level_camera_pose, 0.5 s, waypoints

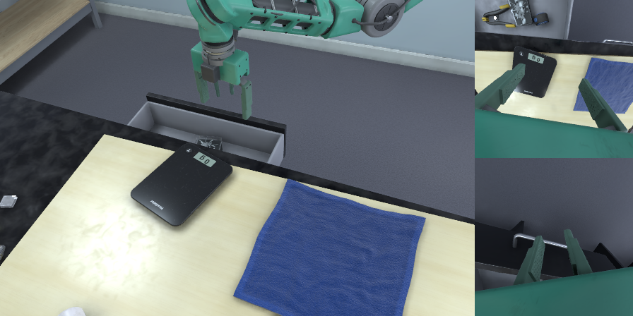R -102 884 1088, 1 100 0, 99 -1 16, 36. L -68 592 693, 0 100 0, 84 0 -55, 104. Base. Camera 993, -5 74 67, 100 7 0
R474721522501600500599499516036 L483648423500600500584500445104 B500500500

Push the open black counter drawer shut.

R473739518499600500599501516036
